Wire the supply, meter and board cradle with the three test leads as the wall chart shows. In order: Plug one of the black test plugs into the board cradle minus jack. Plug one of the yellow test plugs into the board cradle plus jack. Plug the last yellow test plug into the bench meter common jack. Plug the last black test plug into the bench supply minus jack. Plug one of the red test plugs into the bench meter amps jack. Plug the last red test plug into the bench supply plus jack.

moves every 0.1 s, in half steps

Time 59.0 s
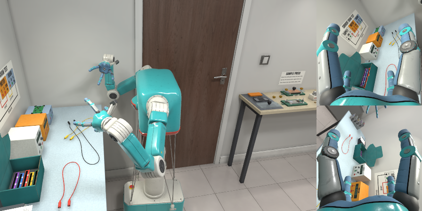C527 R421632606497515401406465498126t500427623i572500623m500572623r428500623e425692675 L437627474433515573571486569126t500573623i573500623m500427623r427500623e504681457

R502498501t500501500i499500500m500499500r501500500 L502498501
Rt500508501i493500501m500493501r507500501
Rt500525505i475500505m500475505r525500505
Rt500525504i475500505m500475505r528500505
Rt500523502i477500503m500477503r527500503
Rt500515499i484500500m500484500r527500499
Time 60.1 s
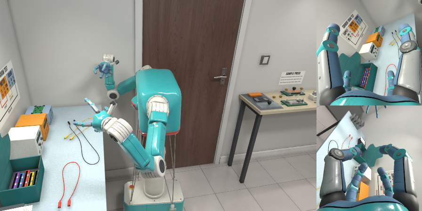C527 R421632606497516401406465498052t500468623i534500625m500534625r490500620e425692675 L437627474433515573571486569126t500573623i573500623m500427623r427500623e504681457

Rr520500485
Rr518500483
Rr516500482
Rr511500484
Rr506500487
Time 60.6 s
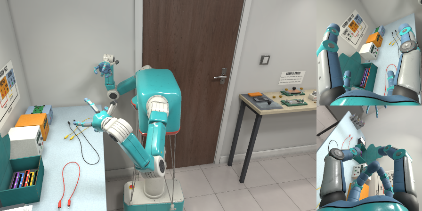C527 R421632606497516401406465498050t500468623i532500623m500532623r516500597e425692675 L437627474433515573571486569126t500573623i573500623m500427623r427500623e504681457

R503494499r503500490
Rr501500491
Rr500500491
Rr499500492
Rr499500494
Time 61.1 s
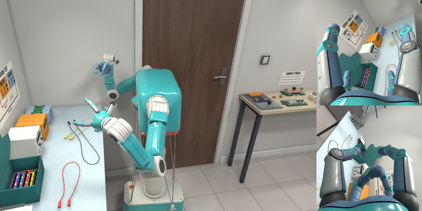C527 R421631606497516401406465498050t500468623i532500623m500532623r518500582e425692675 L437627474433515573571486569126t500573623i573500623m500427623r427500623e504681457

R502498501
B500500504
B500500510
B500500519
B500501527
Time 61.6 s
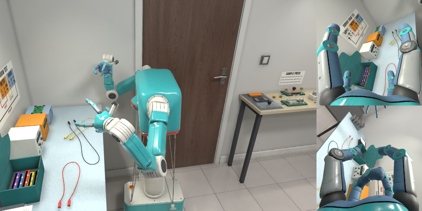C527 R421632604499516401406465495050t500468623i532500623m500532623r517500579e423692673 L439627473431515571570486570126t500573623i573500623m500427623r427500623e507681457

L505496498 B500501532
B500502538
B500503544
R501498498 B500504550
L502498501 B500506554
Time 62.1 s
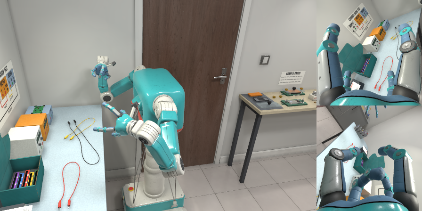C527 R421631592514516402408465482050t500468623i532500623m500532623r517500579e413692661 L460627465421515560558486580126t500573623i573500623m500427623r427500623e528681460

B500507559
B500509563
R500498500 L501498498 B501511567
L501498499 B501513571
B501514574
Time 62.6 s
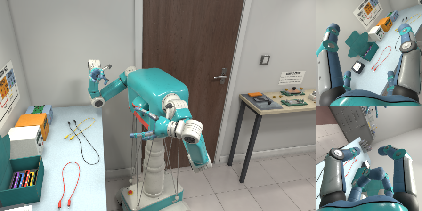C527 R424631575535515408414465462050t500468623i532500623m500532623r517500579e400692637 L490627459410515541540486591126t500573623i573500623m500427623r427500623e561681471

B501517576
B502519577
B503521579
R502498499 L503498501 B504523582
B505526575
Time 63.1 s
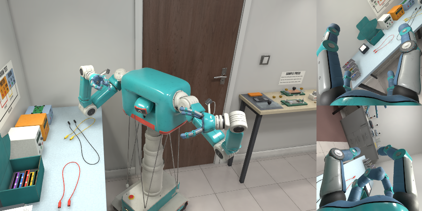C527 R436631550564516425433465435050t500468623i532500623m500532623r517500579e392692604 L537627464401515508506486599126t500573623i573500623m500427623r427500623e598681497

L499498498 B505528571
B504530568
B504532564
B503534566
B503536563
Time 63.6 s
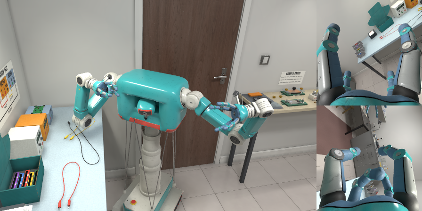C527 R453631531584516448456465417050t500468623i532500623m500532623r517500579e394692568 L575627480404515478476486596126t500573623i573500623m500427623r427500623e623681530

B503539556
B502540552
L498498500 B502542546
L498498500 B501544542
B501546537
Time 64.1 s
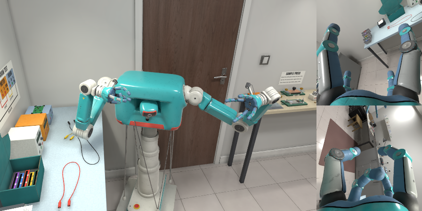C527 R468631520594515470476465409050t500468623i532500623m500532623r517500579e404692540 L599627499412515456454486588126t500573623i573500623m500427623r427500623e634681561

B500548533
B500550527
B499551520
B499552514
L498498499 B498553510
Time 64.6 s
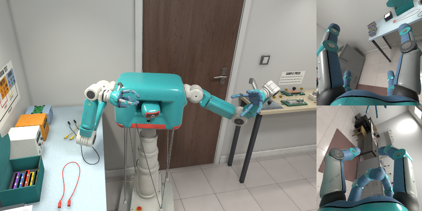C527 R481632513598516486493465407050t500468623i532500623m500532623r517500579e413692524 L614627515421515441439486578126t500573623i573500623m500427623r427500623e637681580

B497554504
B496555500
B496555501
L499496502 B501555501
R499498502 B511555500
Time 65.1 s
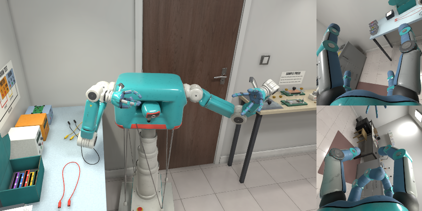C527 R483631512598515489495465407050t500468623i532500623m500532623r517500579e415692519 L615627517422515439437486577126t500573623i573500623m500427623r427500623e638681584

B523555486
B533554480
B542553479
B549552478
R500498500 L501498498 B554551477
